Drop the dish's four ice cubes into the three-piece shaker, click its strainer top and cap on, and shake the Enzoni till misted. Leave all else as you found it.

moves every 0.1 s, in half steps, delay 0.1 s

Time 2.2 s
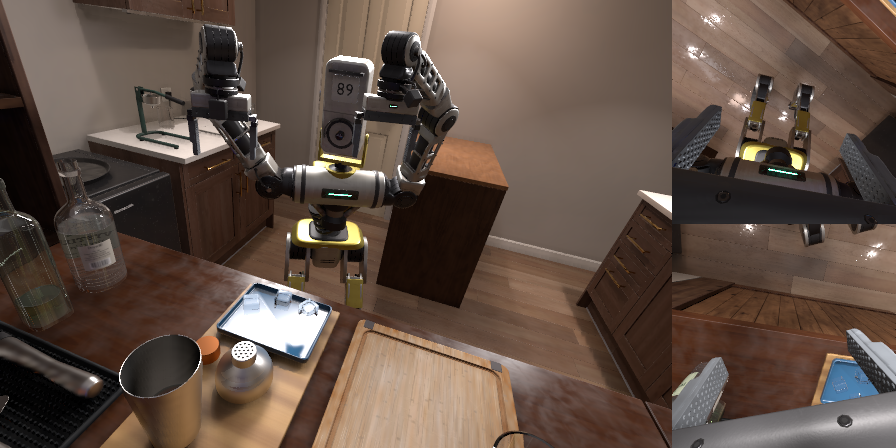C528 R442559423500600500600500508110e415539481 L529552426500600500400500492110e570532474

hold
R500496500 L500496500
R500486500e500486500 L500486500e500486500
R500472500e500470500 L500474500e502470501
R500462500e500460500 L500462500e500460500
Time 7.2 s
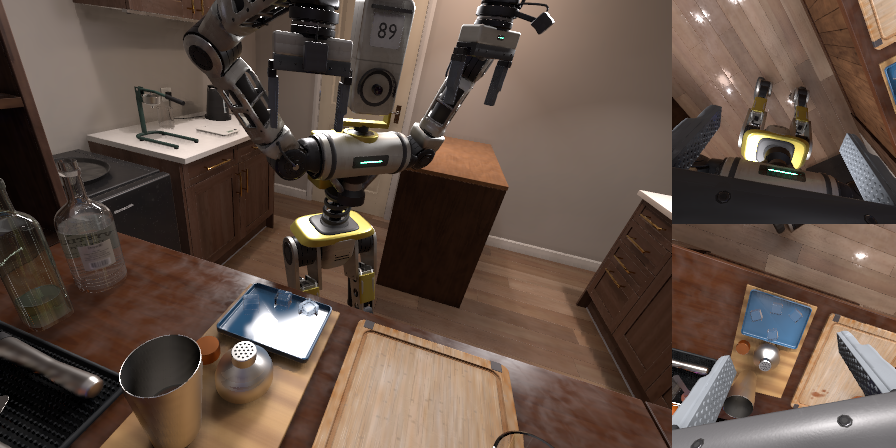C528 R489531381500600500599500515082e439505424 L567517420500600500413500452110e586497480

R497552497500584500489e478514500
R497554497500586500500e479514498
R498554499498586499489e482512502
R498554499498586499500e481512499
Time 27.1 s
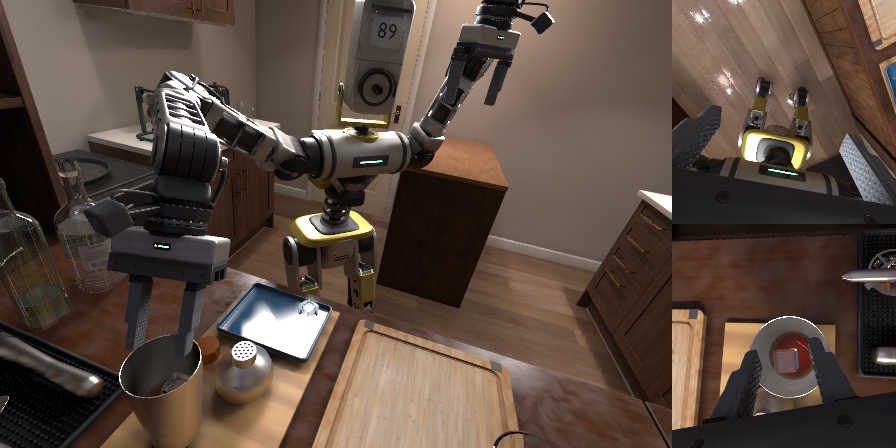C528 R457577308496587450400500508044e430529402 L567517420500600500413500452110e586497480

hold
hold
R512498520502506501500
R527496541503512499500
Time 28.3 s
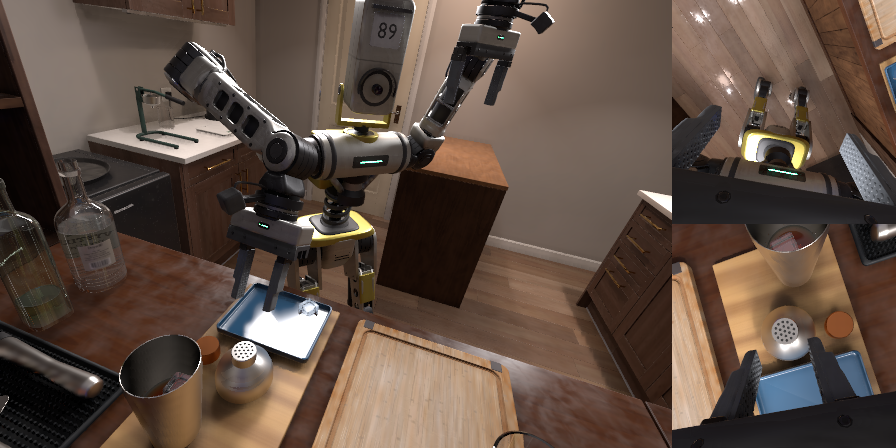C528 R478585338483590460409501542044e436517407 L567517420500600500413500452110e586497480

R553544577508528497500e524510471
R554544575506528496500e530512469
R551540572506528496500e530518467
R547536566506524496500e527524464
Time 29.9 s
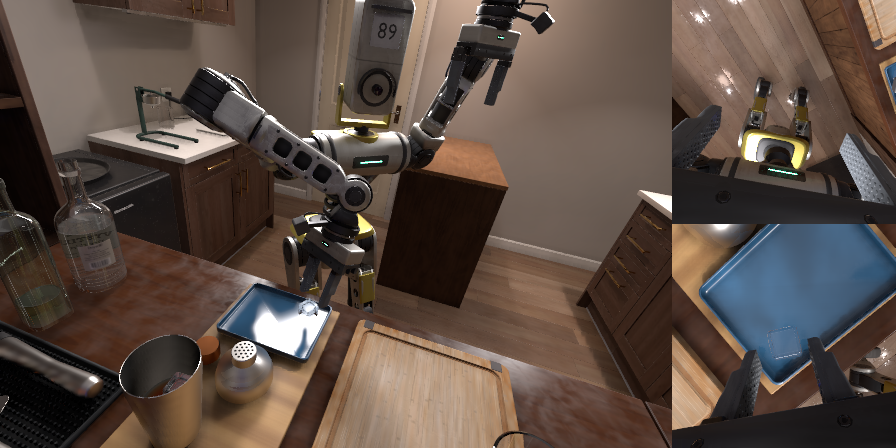C528 R498607366475594476431500572044e447525393 L567517420500600500413500452110e586497480

R492532493
R495518496
hold
hold
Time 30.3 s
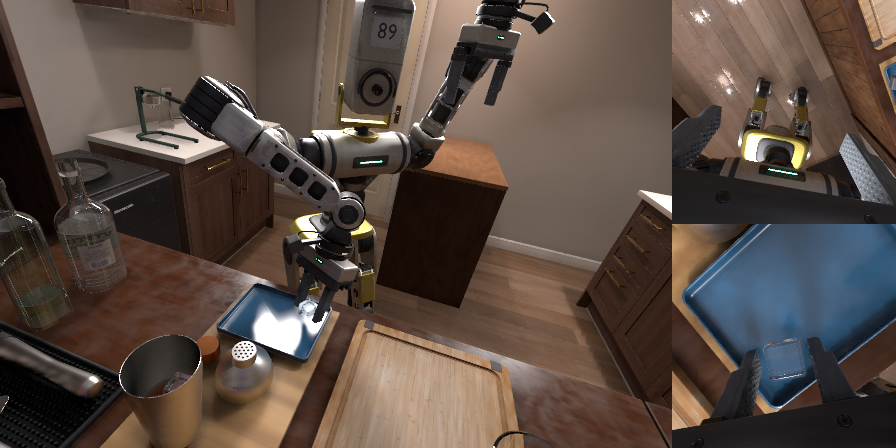C528 R496614364476594476430500571044e448528391 L567517420500600500413500452110e586497480

R502498501500500500460
R500498500500500500460
R500500500500500500460
R500500500500500500490
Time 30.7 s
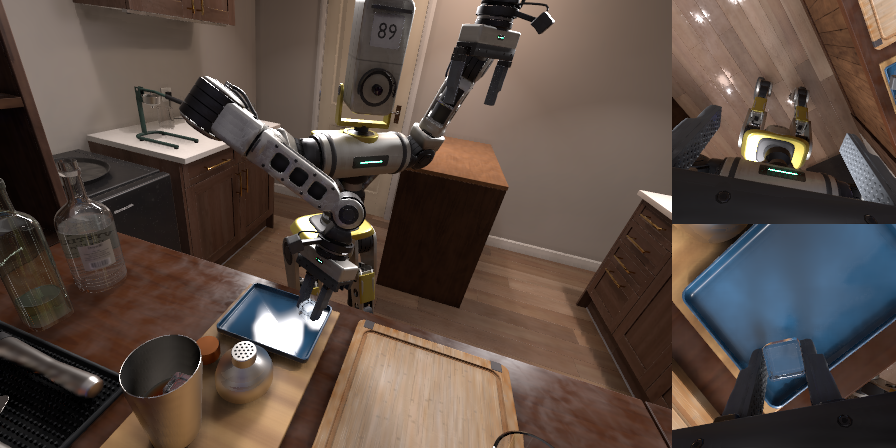C528 R496614364476594476430500571029e448528391 L567517420500600500413500452110e586497480

R500500500500500500490
R500500500500500500490
hold
hold
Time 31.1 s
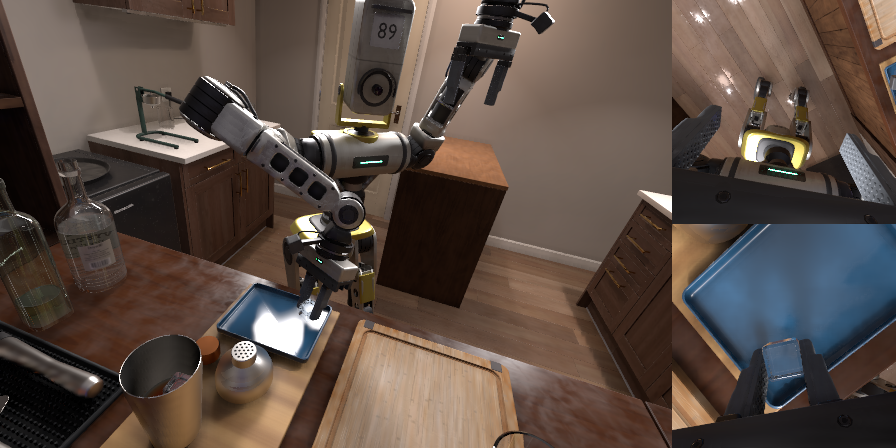C528 R496614364476594476430500571029e448528391 L567517420500600500413500452110e586497480

hold
hold
R498476495
R493450486
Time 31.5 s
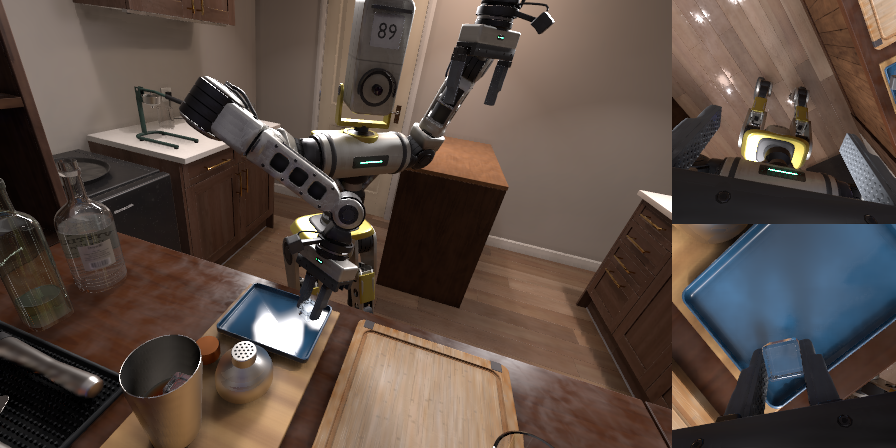C528 R496614364476594476430500571029e448528391 L567517420500600500413500452110e586497480

R480436470497496501500e466494521
R465430452497494503500e461498521
R455434435496494505500e464500520
R448440425493492506500e470504516
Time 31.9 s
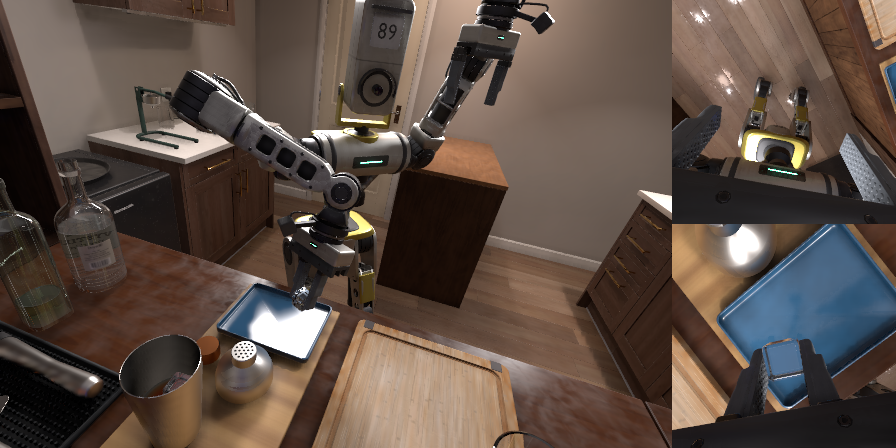C528 R492601358476594474428500569029e441526396 L567517420500600500412500452110e586497480

R446446420493492506500e474506511
R444450420493492506500e482506508
R445452418493492506500e487506506
R445454418493492506500
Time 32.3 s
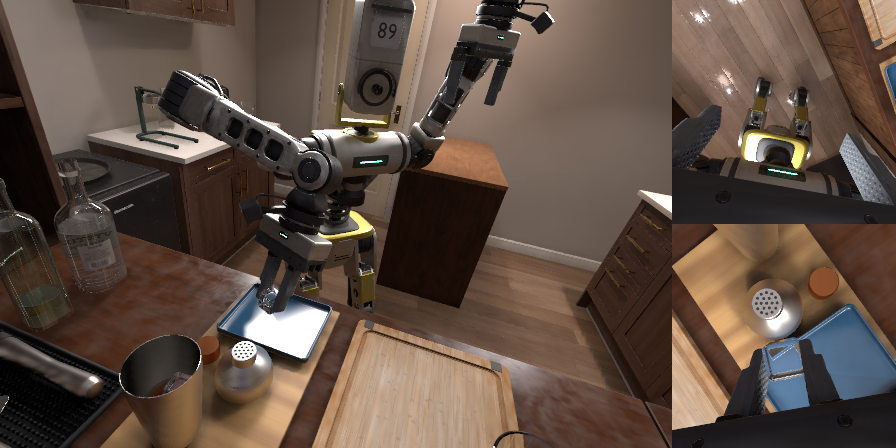C528 R480589341474592469424500565029e435528398 L567517420500600500413500452110e586497480

R443460417491490505500
R442468414491490505500
R443480415493492506500
R447492421494494504500
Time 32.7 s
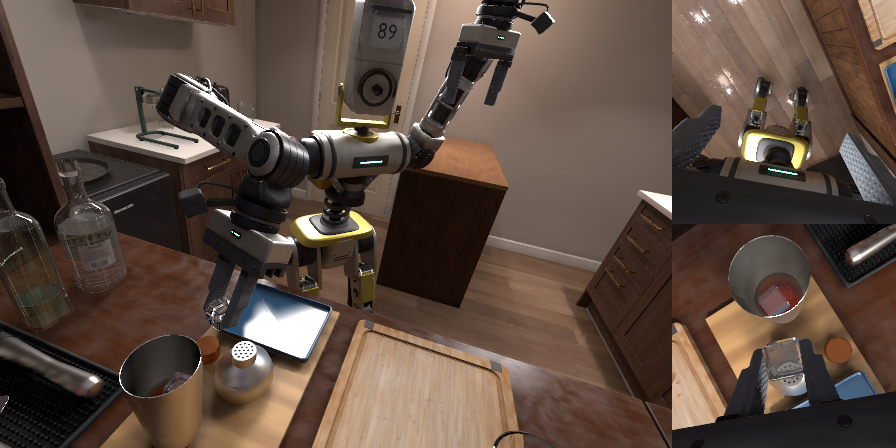C528 R466580323473589463420500560029e435529398 L567517420500600500413500452110e586497480

R459500436494494504500
R472506457
R487504478497498501500
R497502492
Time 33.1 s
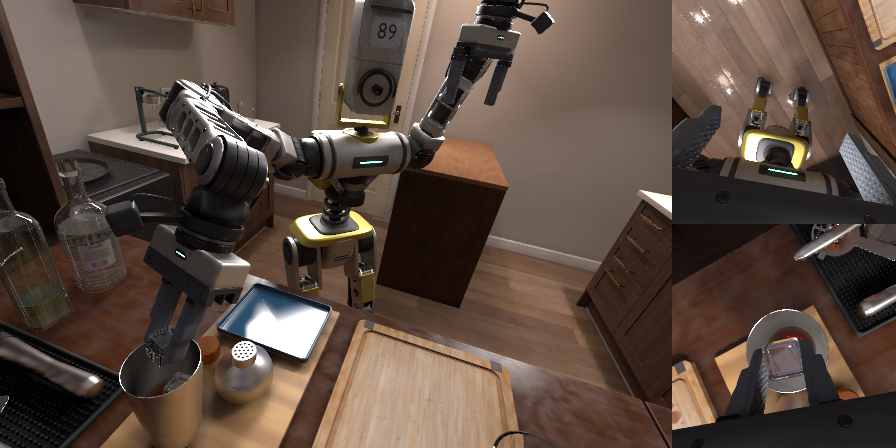C528 R457579309472587459418500557029e438531395 L567517420500600500412500452110e586497480

hold
hold
hold
hold
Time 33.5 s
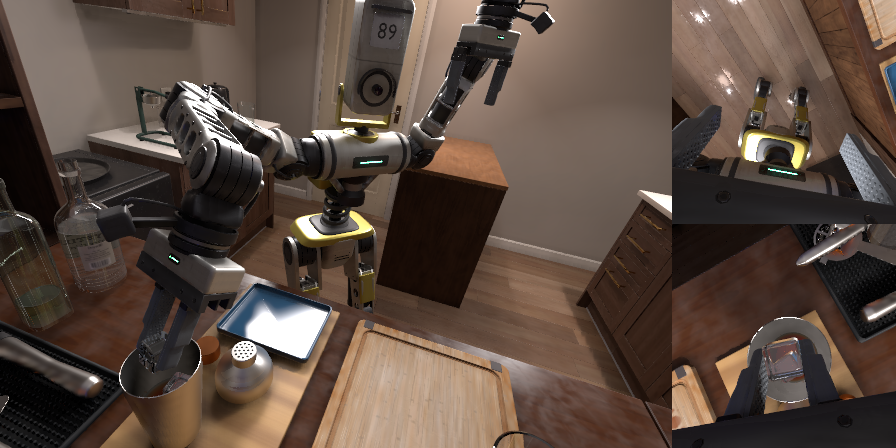C528 R456579308472587459417500556029e438531394 L567517420500600500413500452110e586497480

R502500501500500500515
hold
hold
hold
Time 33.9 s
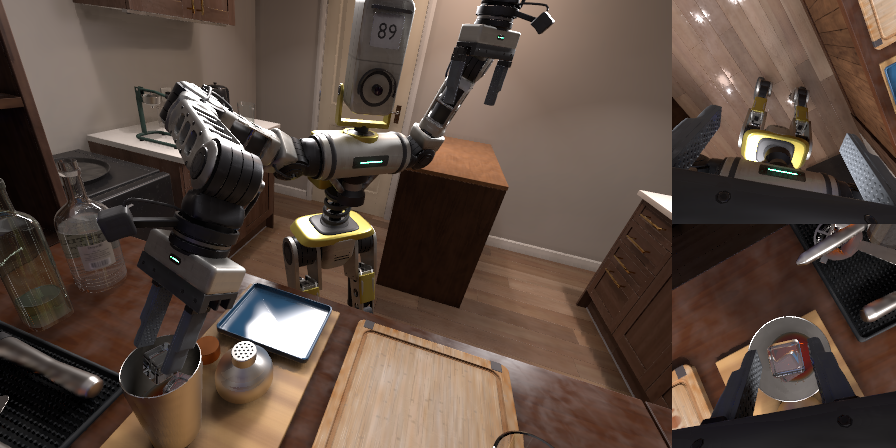C528 R456580308472587459417500556044e438531394 L567517420500600500413500452110e586497480

hold
hold
hold
R511496515500498500503
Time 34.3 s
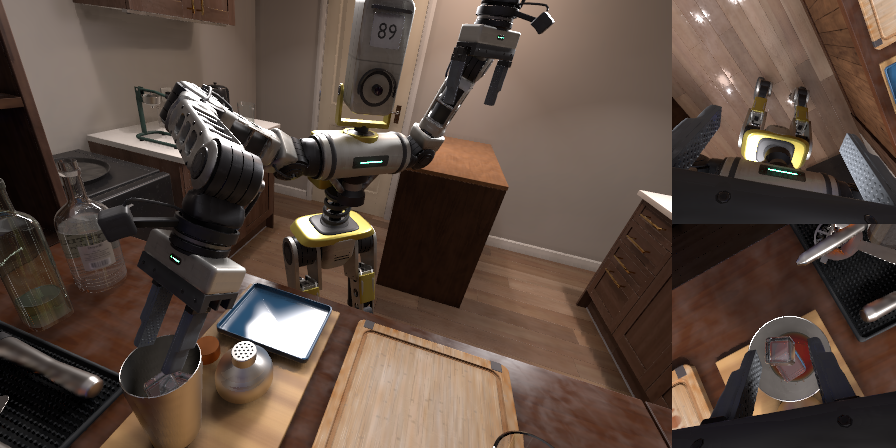C528 R456580308472587459417500556044e438531394 L567517420500600500413500452110e586497480

R522492532500496500507
R532500549497492501500e471500519
R541514559497488501504e467506519
R546528563497482501500e467510519
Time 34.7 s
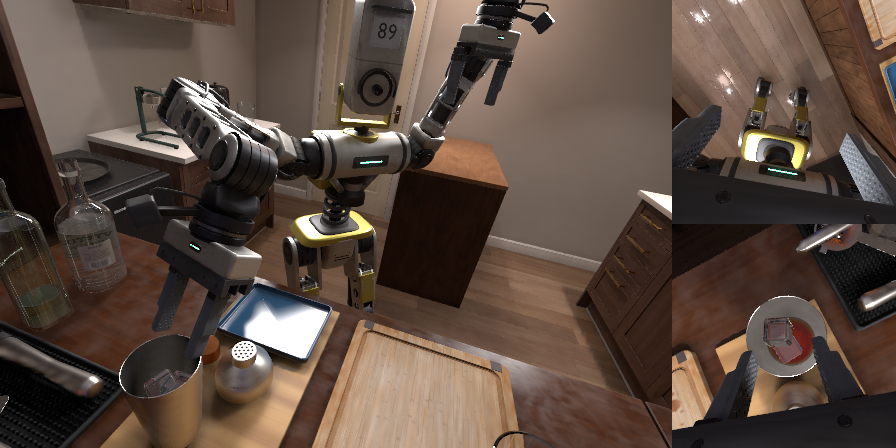C528 R461579315473586457415500553051e434530397 L567517420500600500412500452110e586497480

R545536565499478502500e467514517
R543536560500478500500
R539534552498482499503
R531530542500486500500
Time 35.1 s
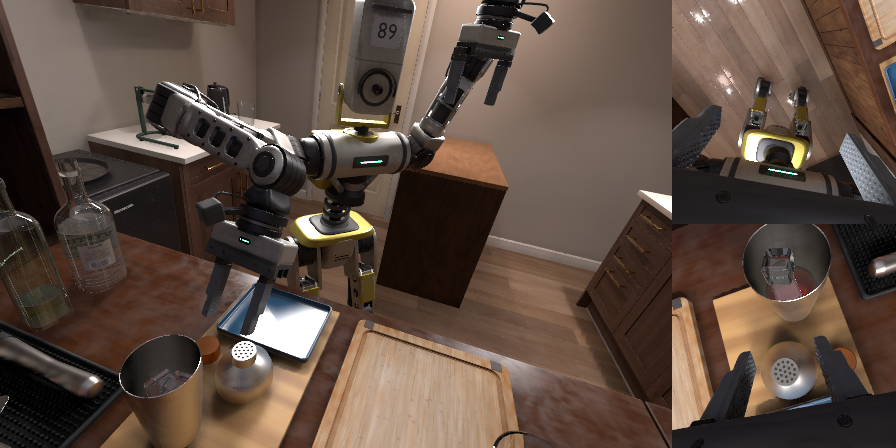C528 R471586328479585452408500540055e427533401 L567517420500600500412500452110e586497480

R520522530500490500500
R511510515
hold
hold
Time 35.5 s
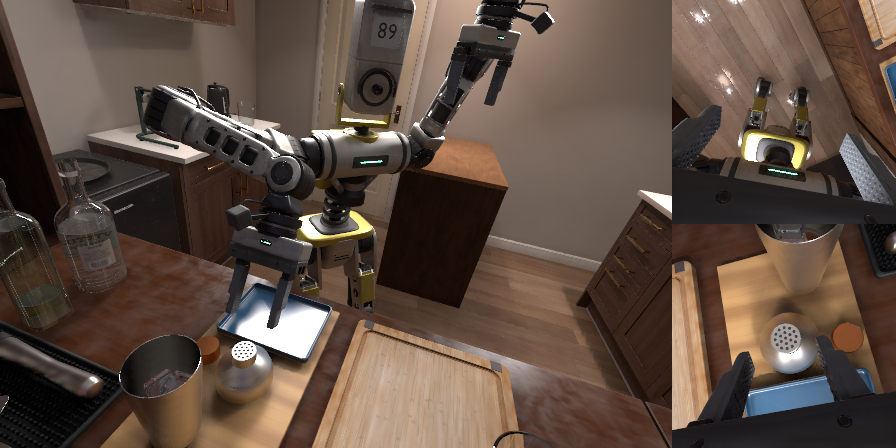C528 R476591335483585450405500533058e426535402 L567517420500600500413500452110e586497480

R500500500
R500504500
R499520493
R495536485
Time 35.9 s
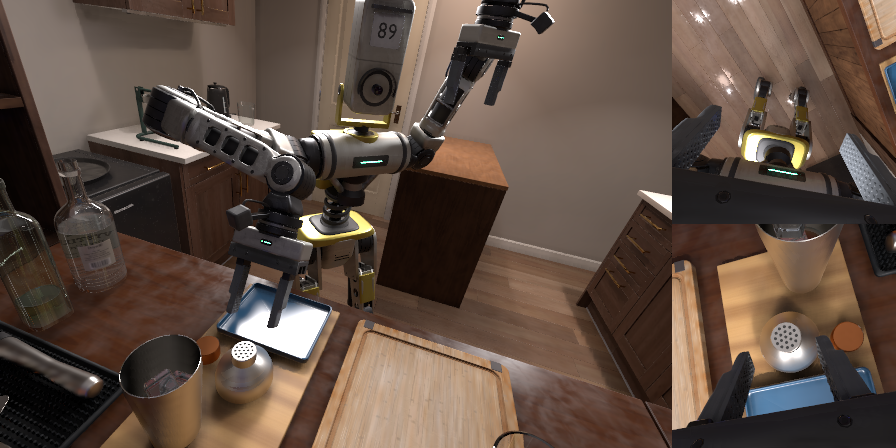C528 R476591335483585450406500533058e426535402 L567517420500600500413500452110e586497480

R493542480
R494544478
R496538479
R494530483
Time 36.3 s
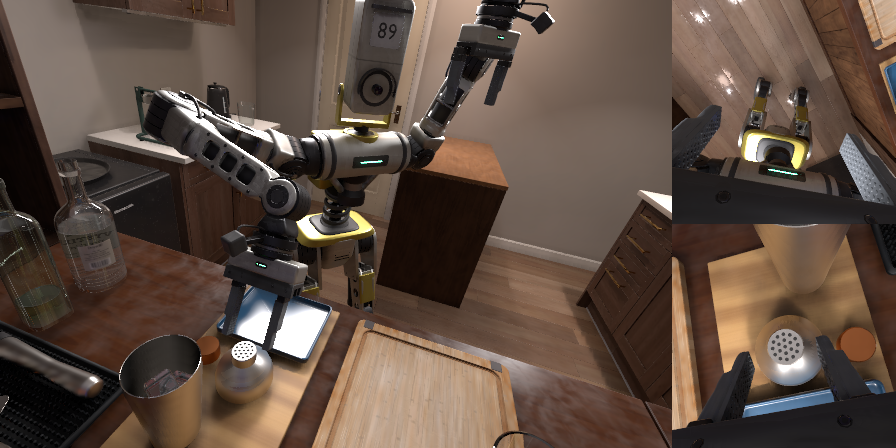C528 R475600331483585450406500533058e427537399 L567517420500600500413500452110e586497480

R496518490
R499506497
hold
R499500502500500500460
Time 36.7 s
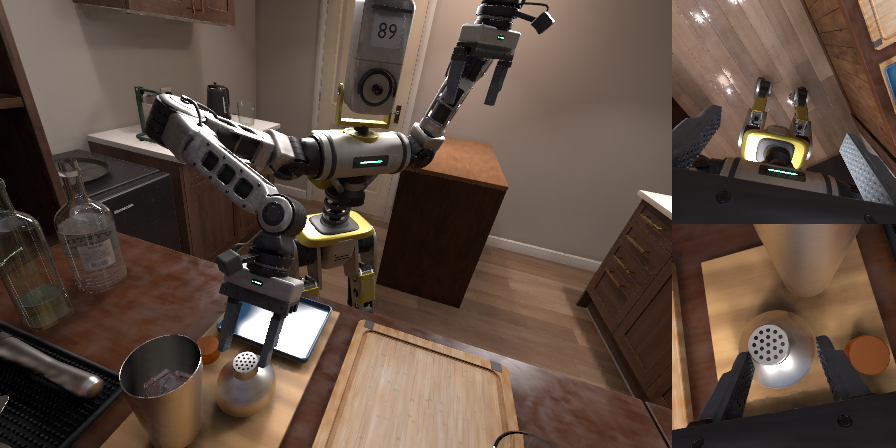C528 R474604328483585450405500533058e428538398 L567517420500600500413500452110e586497480

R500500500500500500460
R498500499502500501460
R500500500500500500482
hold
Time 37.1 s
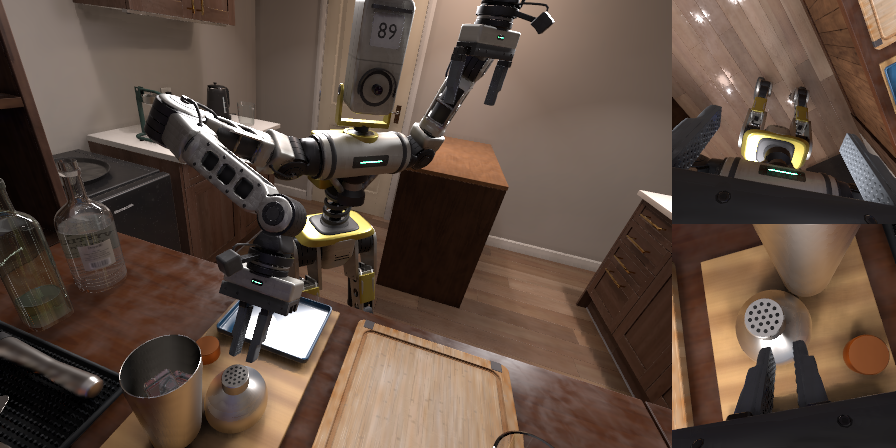C528 R474604329483585450405500533007e428538398 L567517420500600500413500452110e586497480

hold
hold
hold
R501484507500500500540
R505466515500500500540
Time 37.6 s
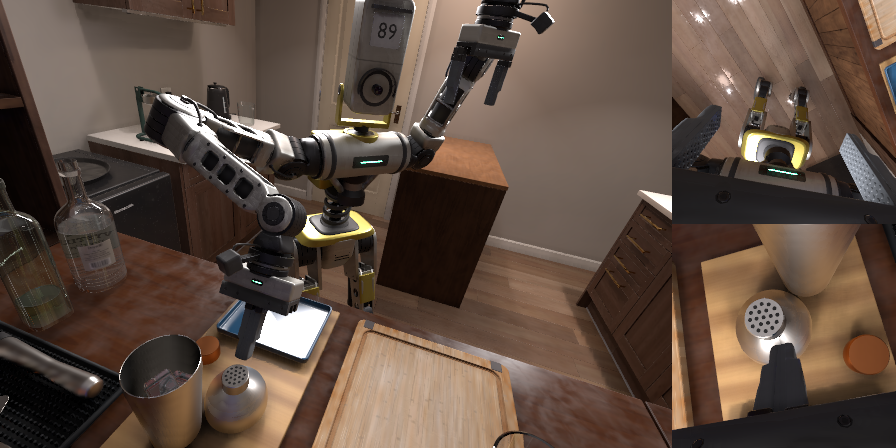C528 R474604329483585450406500533000e428538398 L567517420500600500413500452110e586497480

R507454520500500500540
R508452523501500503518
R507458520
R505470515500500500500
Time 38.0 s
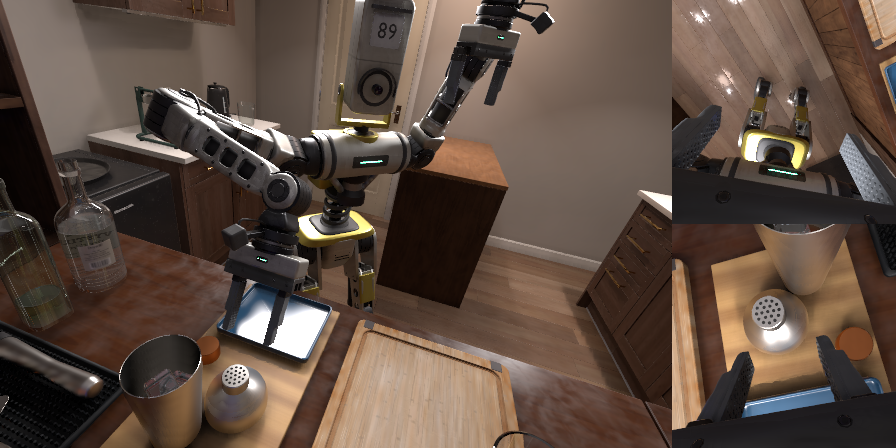C528 R476595333483585450406500533058e427535401 L567517420500600500413500452110e586497480

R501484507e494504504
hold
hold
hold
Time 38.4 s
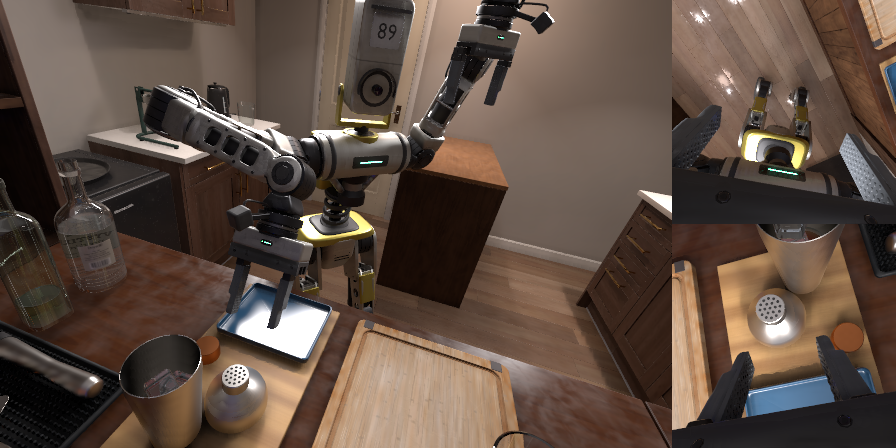C528 R476591335483585450405500533058e426535402 L567517420500600500413500452110e586497480

R501500486500512500500
R502500473500524500500
R506500464500532500500
R505500459500538500500
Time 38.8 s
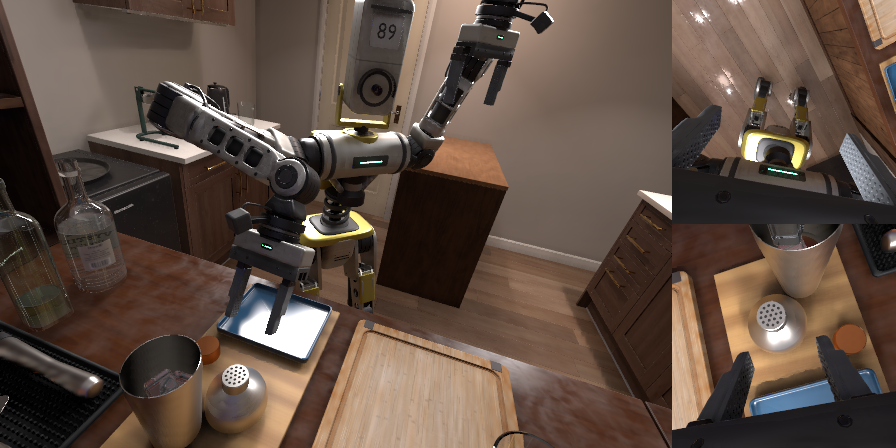C528 R476591332478585452409500541058e430532399 L567517420500600500412500452110e586497480

R506500464500532500500
R504500474500524500500
R501500486
R501500496498504499500
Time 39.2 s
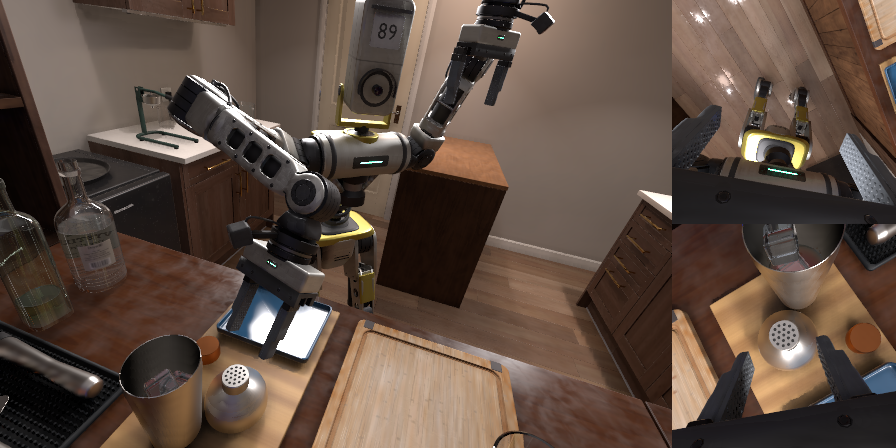C528 R477591324467585459421500562058e443528393 L567517420500600500413500452110e586497480

R500498500
hold
hold
hold
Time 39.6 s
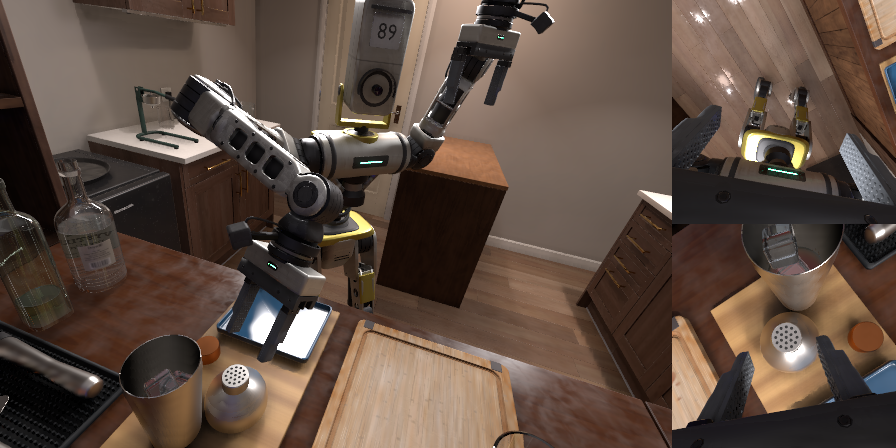C528 R477591323467585459423500563058e443528393 L567517420500600500413500452110e586497480

R496520494
R492538488
R487546484
R487544484
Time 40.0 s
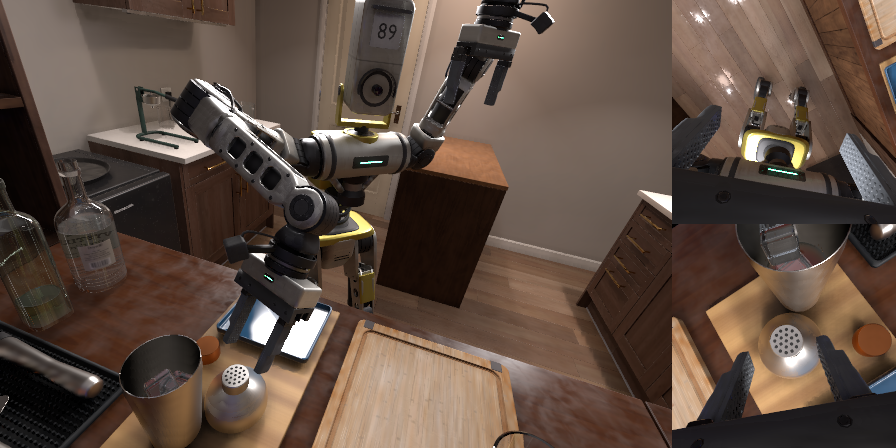C528 R476596322467585459422500563058e444530392 L567517420500600500413500452110e586497480

R487538484
R488530487
R492518493
hold
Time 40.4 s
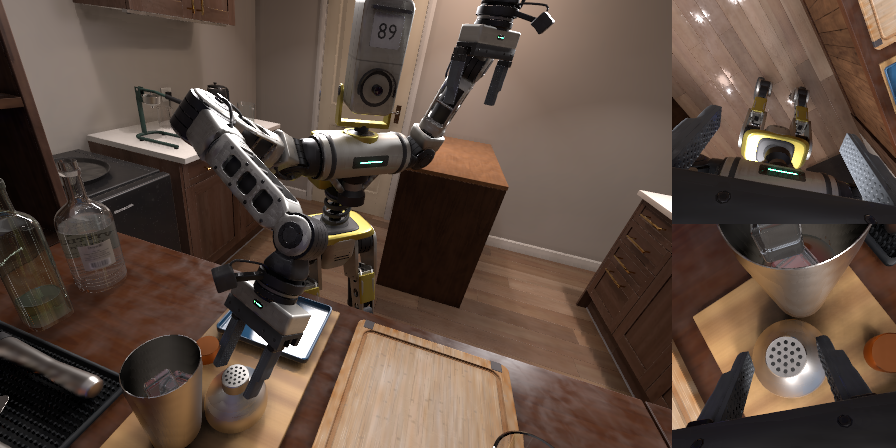C528 R473604319467585459423500563058e444533390 L567517420500600500413500452110e586497480

hold
R500500500500500500460
R500500500500500500460
R500500500500500500460
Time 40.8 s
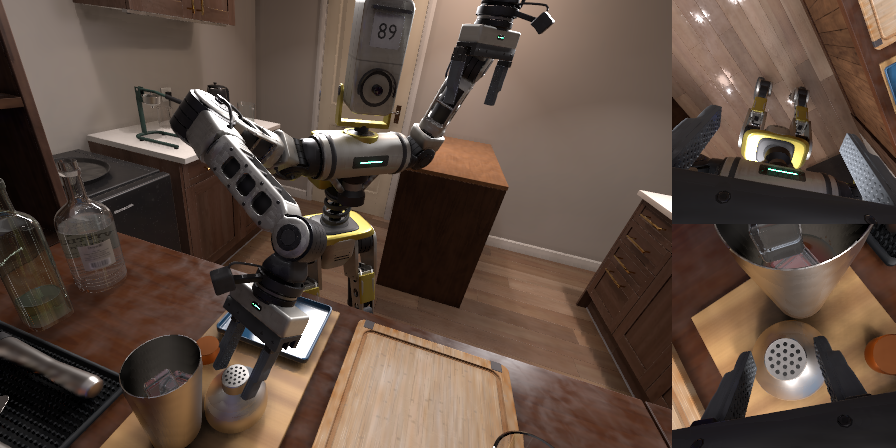C528 R473604319467585459423500563039e444533390 L567517420500600500413500452110e586497480

R500500500500500500490
R500500500502500501490
R500500500502500501490
hold
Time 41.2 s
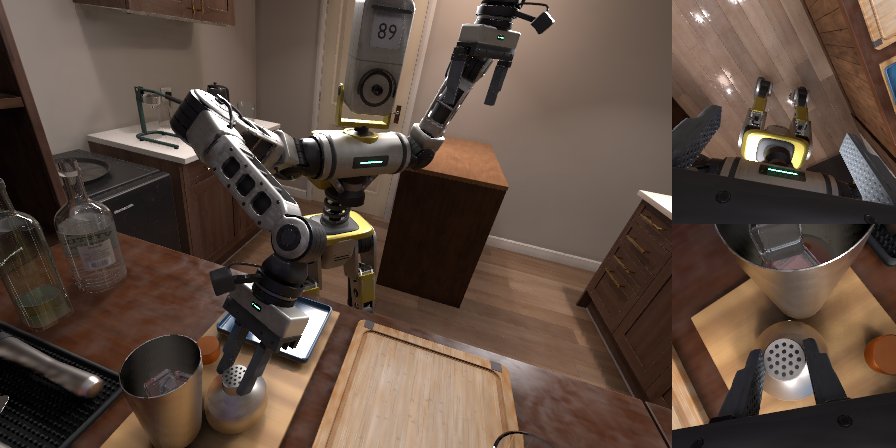C528 R473604318466585459423500563036e444533390 L567517420500600500413500452110e586497480

R500500500
hold
hold
hold
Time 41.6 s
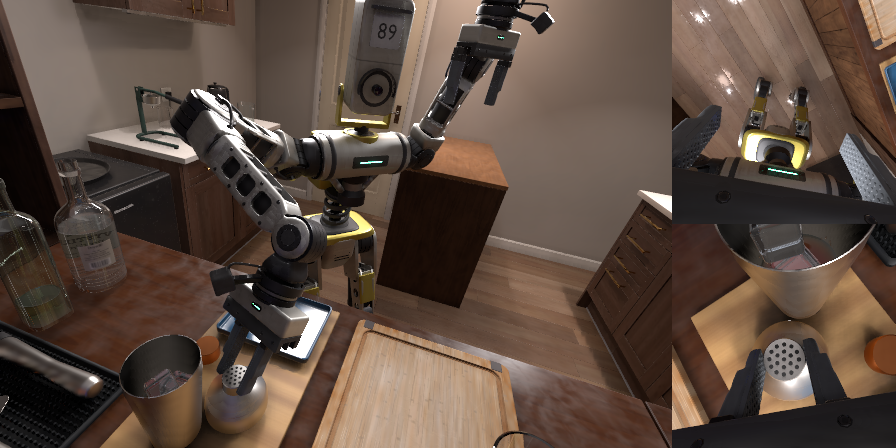C528 R473604318466585459423500563036e444533390 L567517420500600500413500452110e586497480

R504476501500498500500
R508450501e494488509
R512426503500498500500
R514410503500496500500
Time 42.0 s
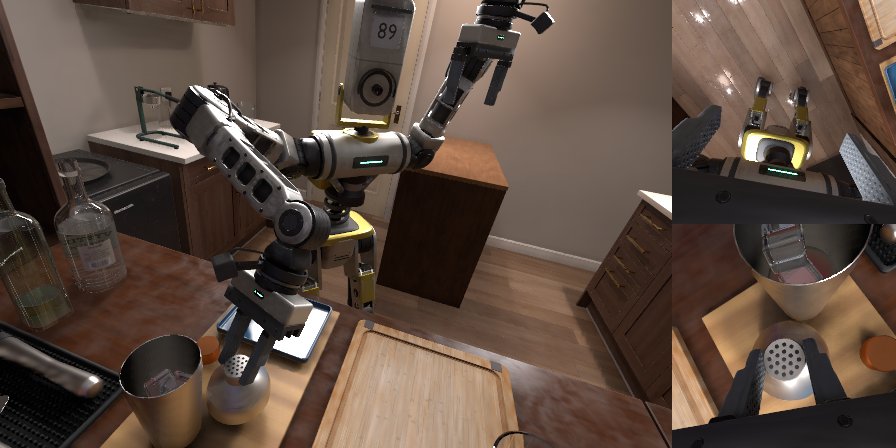C528 R474597319467585459422500562036e444532391 L567517420500600500412500452110e586497480

R513400505
R509396504500496500500
R496402499500496500500
R478414491499496502500e494486515
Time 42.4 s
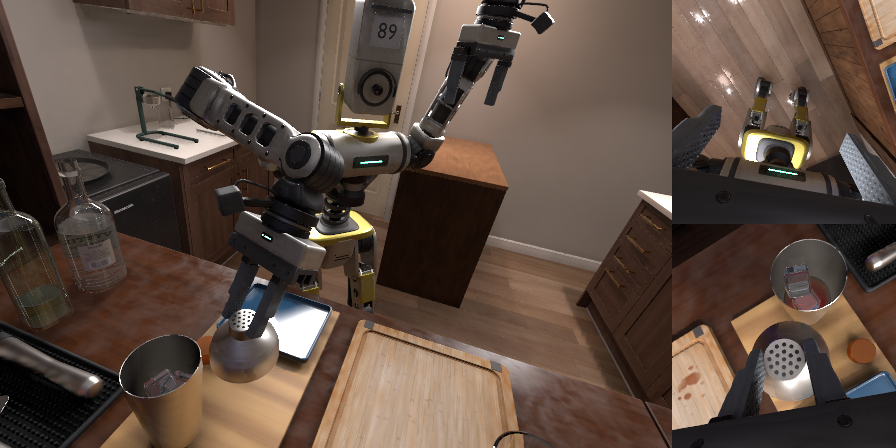C528 R477574319469585458420500560036e445525395 L567517420500600500413500452110e586497480

R449450482499496502500
R428488476500496500500
R432506475498496499500
R451508483500496500500
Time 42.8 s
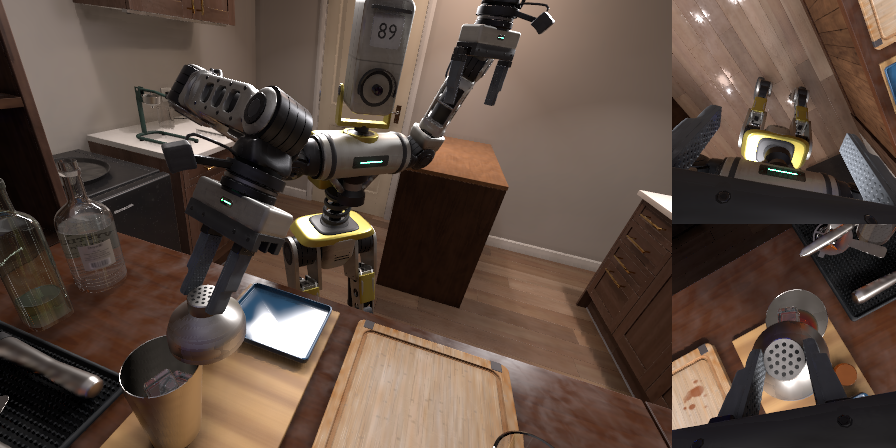C528 R465566316470585457418500557036e440525397 L567517420500600500413500452110e586497480

R478504491
R494500498
hold
hold
R492504488
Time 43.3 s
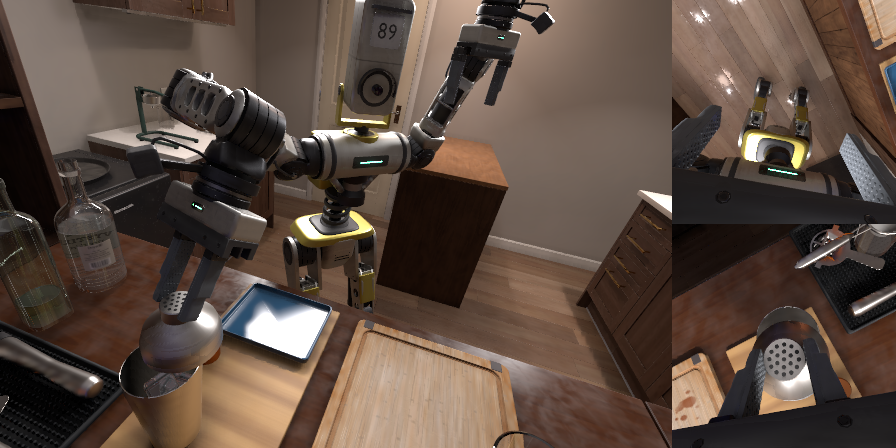C528 R460567314470585456417500556036e437527398 L567517420500600500413500452110e586497480

R484506474
R481508471
R484508476
R490504487
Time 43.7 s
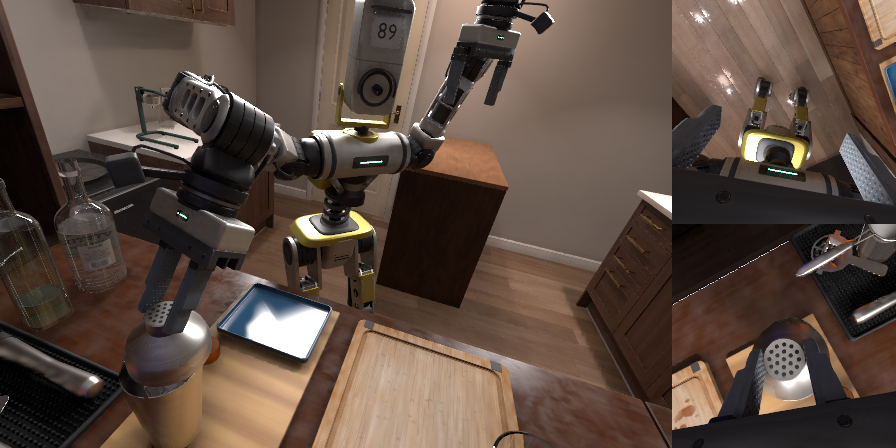C528 R457568310470585457417500556036e439528396 L567517420500600500412500452110e586497480

hold
hold
R502504501
R500508500
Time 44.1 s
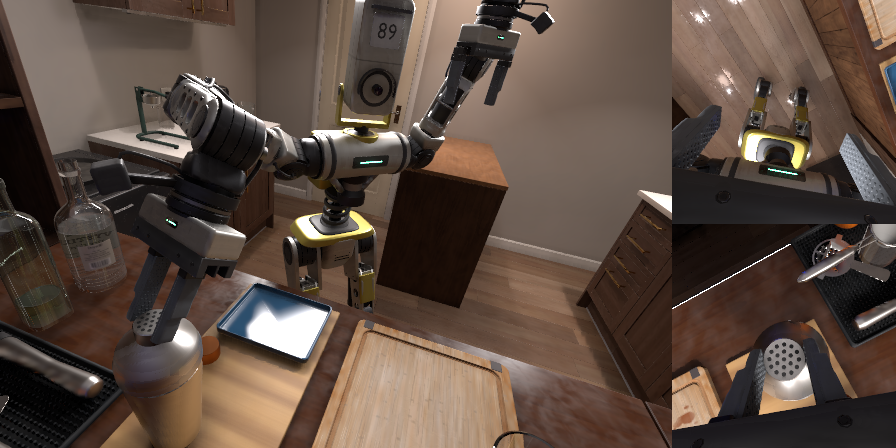C528 R456569308470585457417500556036e439528396 L567517420500600500413500452110e586497480

R500512500
R500512500
R500510500
R500510500
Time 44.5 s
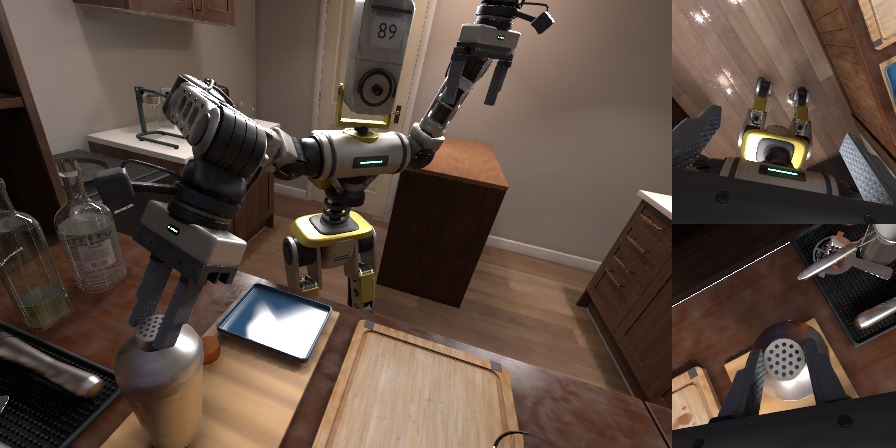C528 R456571308470585456417500556036e438529396 L567517420500600500413500452110e586497480

R500510500
R500508500
hold
hold
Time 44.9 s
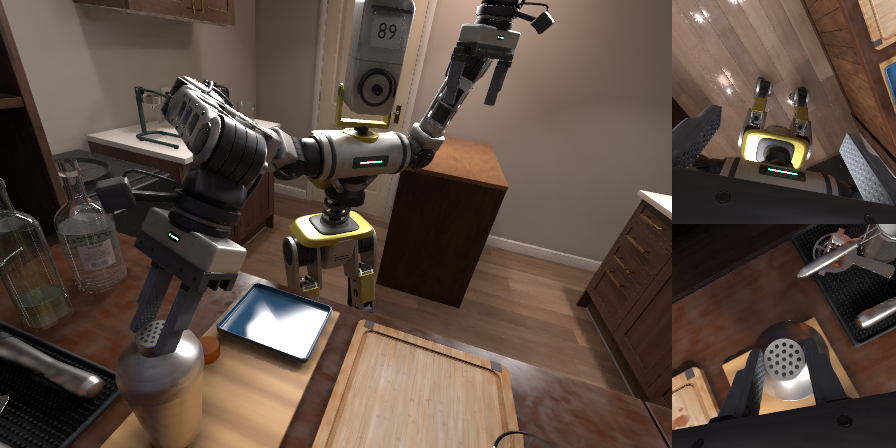C528 R456573308470585457417500556036e438529395 L567517420500600500413500452110e586497480

R500508500500500500500
R500514500
R500520500
R500526500
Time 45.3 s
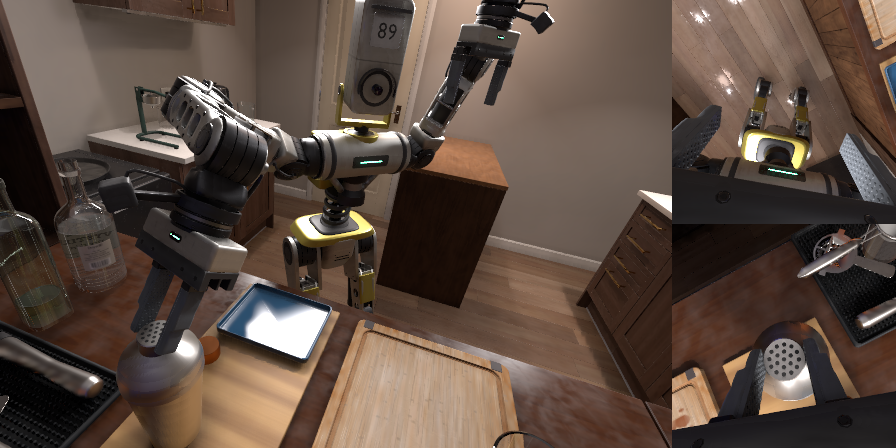C528 R456573308470584455417500556036e438529396 L567517420500600500412500452110e586497480

hold
hold
R499518497
R499510497
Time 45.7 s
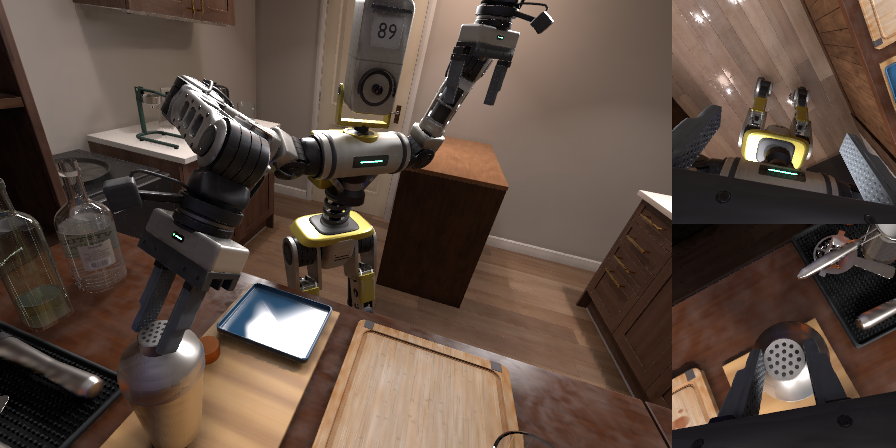C528 R456573308469584455417500556036e438529396 L567517420500600500412500452110e586497480

R498502499
R500496500
R500494500
hold
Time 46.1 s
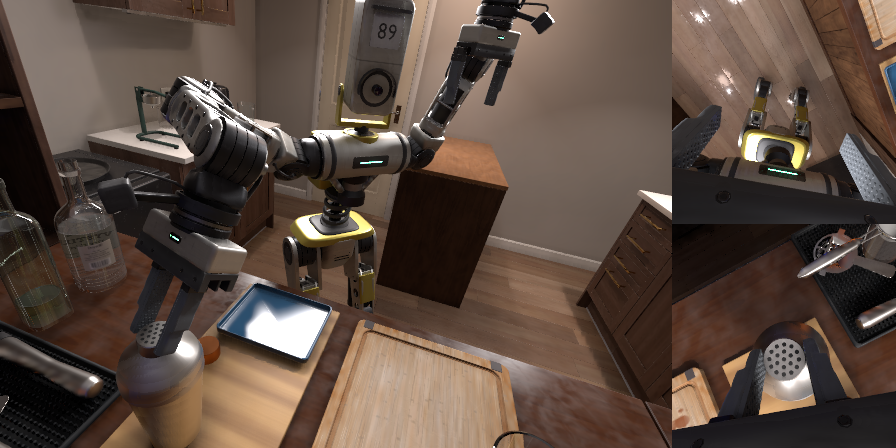C528 R456573308470585456417500556036e438529396 L567517420500600500413500452110e586497480

hold
R502500501e494508498
R502504501e494508498
hold
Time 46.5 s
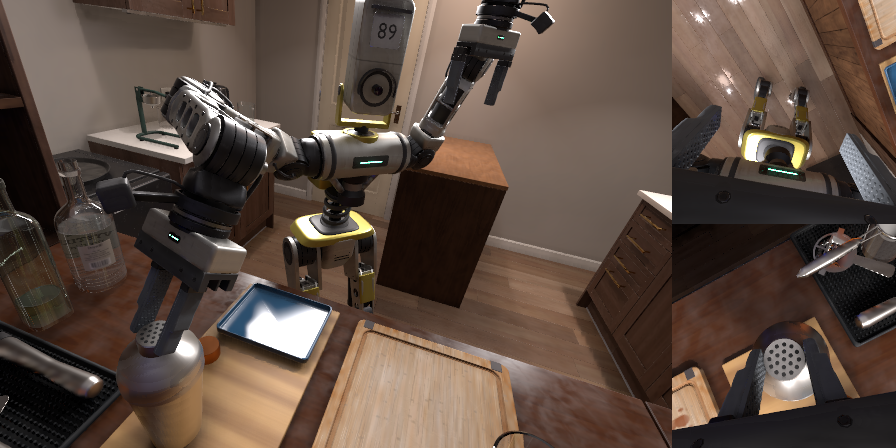C528 R456573308470585456417500556036e438530395 L567517420500600500412500452110e586497480

R500504500500500500522
hold
hold
hold
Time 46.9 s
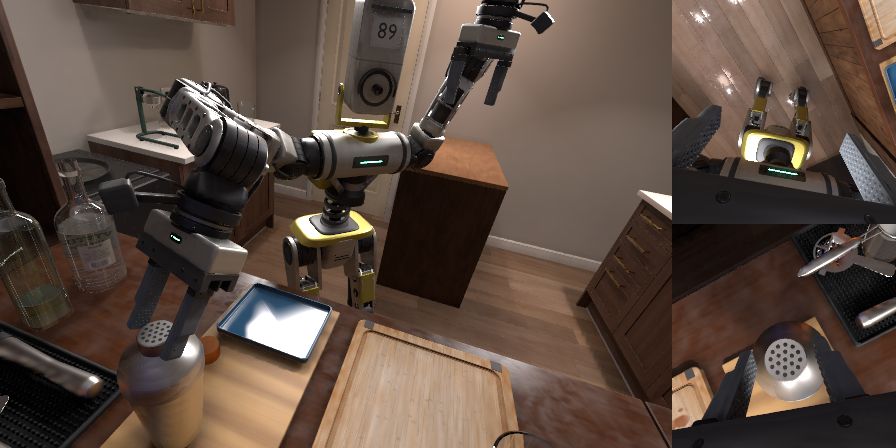C528 R456573308470585456417500556058e437530395 L567517420500600500413500452110e586497480

hold
hold
R501490520500498500500
R501482541500496500500
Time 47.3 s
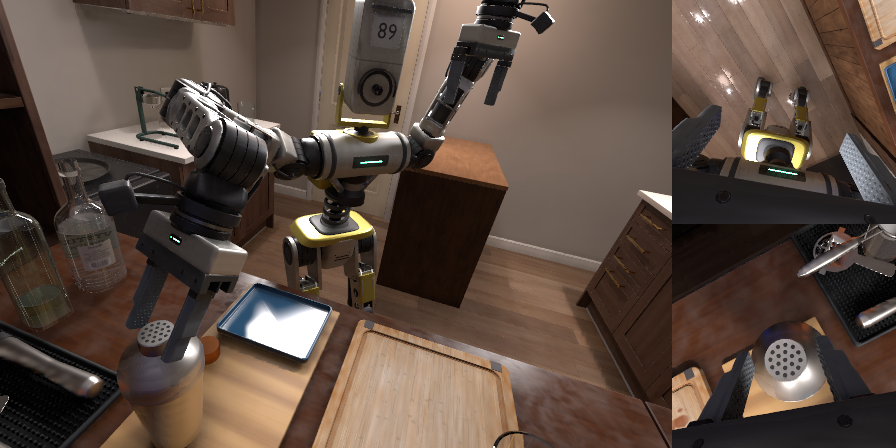C528 R456574308470585456417500556058e437530395 L567517420500600500413500452110e586497480

R501494563500492500500
R501518574500488500500
R502546572500486500500
R501570567502486501500
